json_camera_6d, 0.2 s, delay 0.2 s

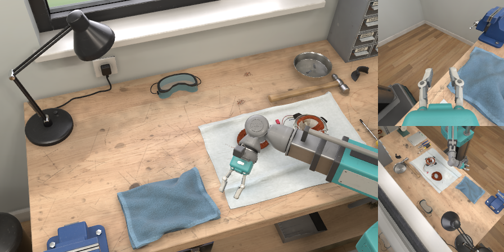R 112 182 1164, -42 89 -17, -88 -36 31, 32. Camera 1990, -1 -64 -77
{"arm": {"position": [0.112, 0.182, 1.164], "rotation": [-0.219, -0.277, -0.936, -0.880, -0.358, 0.312], "gripper": 0.032}}

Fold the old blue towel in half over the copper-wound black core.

{"done": true}
